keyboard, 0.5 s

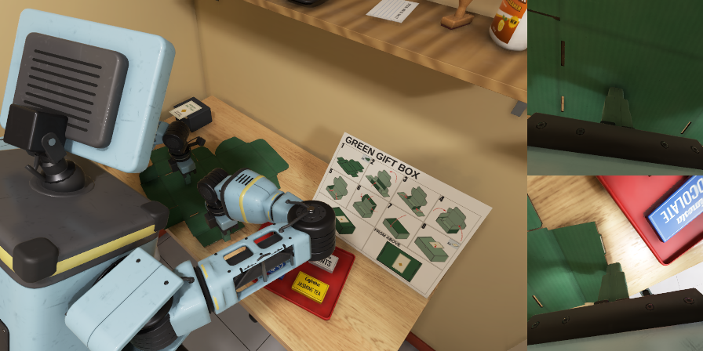R -112 863 568, 7 99 -11, 54 -13 -83, 0. L -272 887 822, 0 100 1, 54 1 -84, 0. Base. Camera 902, 0 72 69, 100 0 0

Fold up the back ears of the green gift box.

R> d25 s2 i5 j3 L> a3 r32 w22
